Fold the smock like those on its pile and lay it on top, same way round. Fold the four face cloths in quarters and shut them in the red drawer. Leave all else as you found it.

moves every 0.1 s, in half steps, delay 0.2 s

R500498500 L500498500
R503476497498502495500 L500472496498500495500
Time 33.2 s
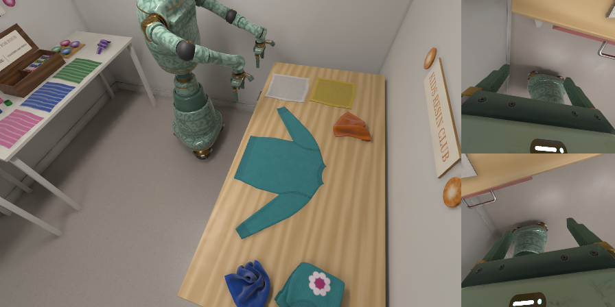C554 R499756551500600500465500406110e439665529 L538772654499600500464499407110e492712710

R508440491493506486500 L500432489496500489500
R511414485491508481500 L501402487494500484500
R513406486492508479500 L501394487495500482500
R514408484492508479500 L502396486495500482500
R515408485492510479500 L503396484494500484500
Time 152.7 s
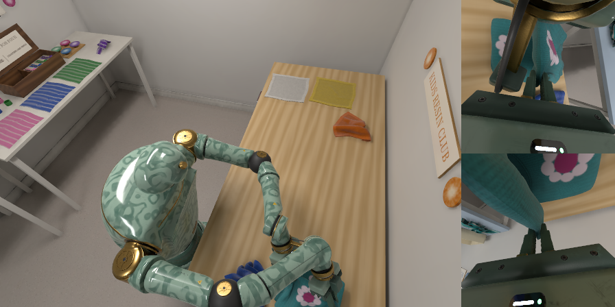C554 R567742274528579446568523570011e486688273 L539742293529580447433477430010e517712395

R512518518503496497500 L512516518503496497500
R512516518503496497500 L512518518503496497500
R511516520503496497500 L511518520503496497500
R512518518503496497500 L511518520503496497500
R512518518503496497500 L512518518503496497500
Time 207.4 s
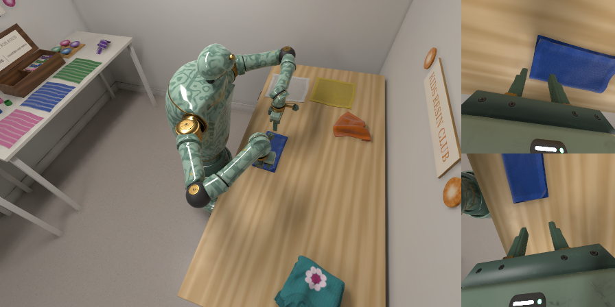C554 R522741409509597523594499465043e459701355 L546756480500600500460500409043e564696550

L507544494481502509500
L506546496482500507500
L503542497488500503500
L501538498
L498538499
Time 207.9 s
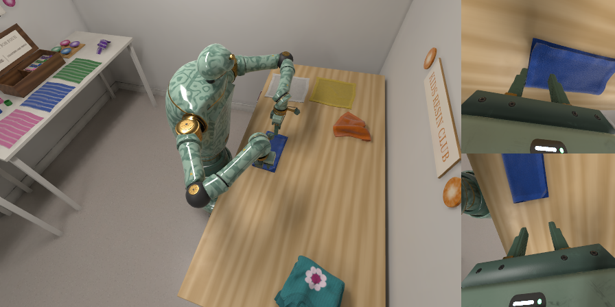C554 R521741409509597522594499465043e459701355 L547766479494599487460486410043e563707557

L497536501500500500500
L499522502
hold
hold
hold
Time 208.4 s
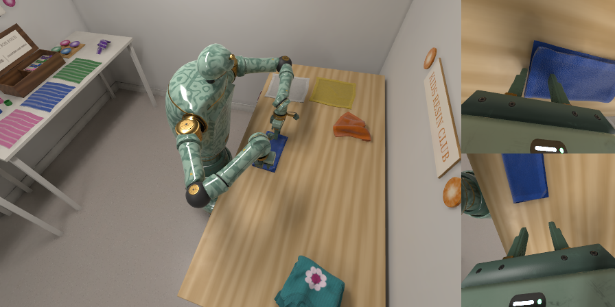C554 R521741409509597522594499465043e459701355 L547774478494599486460485410043e562714558

hold
L500502500
L498504499
L497506501
L499504502
L500504500
L500504500
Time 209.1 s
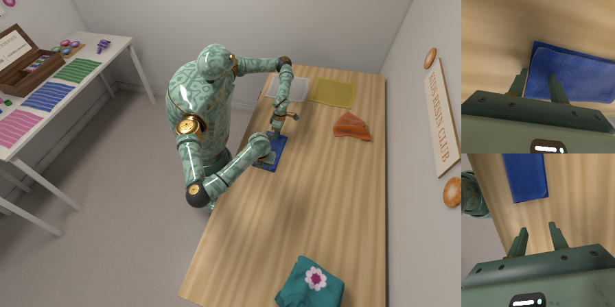C554 R521741409509597522594499465043e459701355 L547775478494599486460485410043e562715558

L498504499
L499504502
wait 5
L498504499500500500496
hold
L497504497500500500495
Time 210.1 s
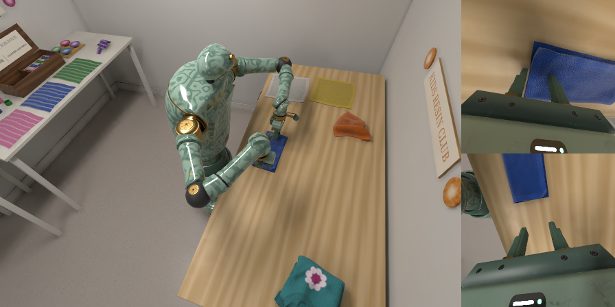C554 R521741409509597523594499465043e459701355 L547775478494599486460485410043e562715558

hold
L498504495499500502494
L498504495
L498502495500500500495
L496502494
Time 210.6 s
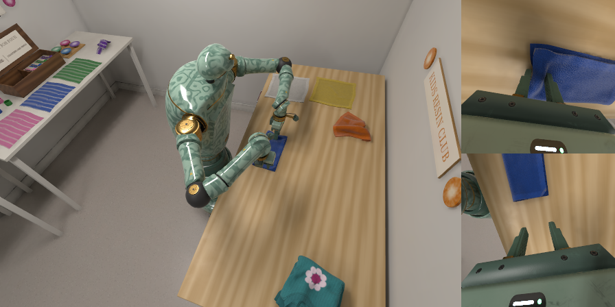C554 R521741409509597522594499465043e459701355 L547776478494599486460485410028e562715557

L498504495500500500495
L497504497
L497504497500500500491
L496504494500500500491
L496504494500500500494
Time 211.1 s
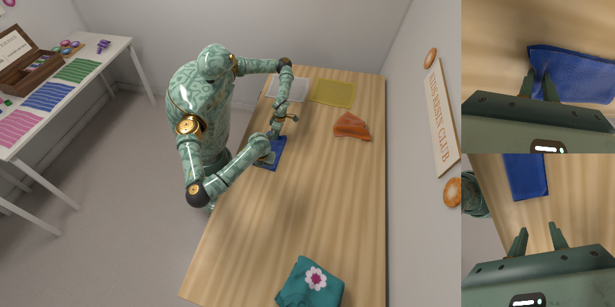C554 R521741409509597522594499465043e459701355 L546776477493599486460485410019e563715556

L496504494500500500494
L498504495
hold
hold
hold
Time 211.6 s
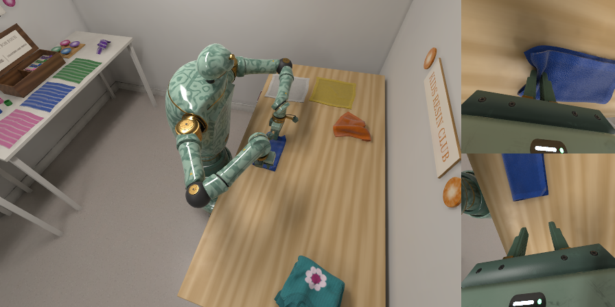C554 R521741409509597522594499465043e459701355 L546775475494599486460484410009e563715555

R499496493503500499500 L498478495503500499500
R495494487 L495450491503500497500
R492492483503500499500 L490436483506500496500
R490492483503500499500 L489436475511500496500
R492492483503500499500 L486440468513500495500
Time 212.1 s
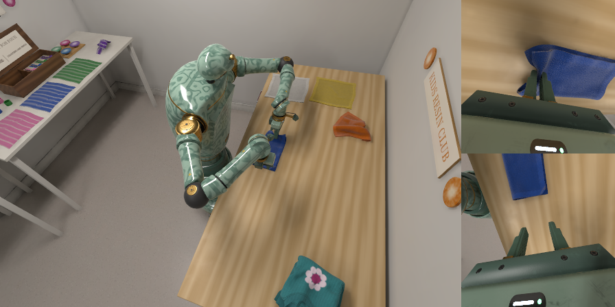C554 R521741408509597524594499465043e457701354 L545769474495599488459486410007e564711553

R492492483503500499500 L483446460516500494500
R494492484503500499500 L481454454518500493500
R492492483503500499500 L478462451521500492500
R493492482503500499500 L478472447522500490500
R494492484503500499500 L477480448520500489500
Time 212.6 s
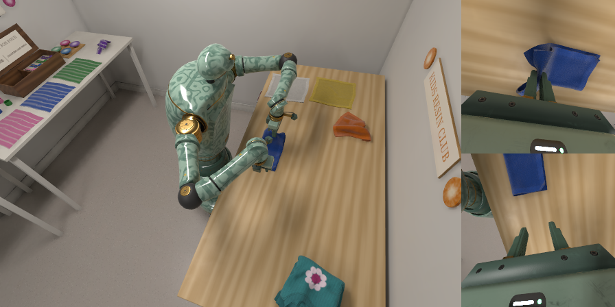C554 R519739403510596526594499465043e452701354 L541755464500600502459501409007e563695535

R495496491 L484490467514500493500
L494496489
hold
R501498503
hold
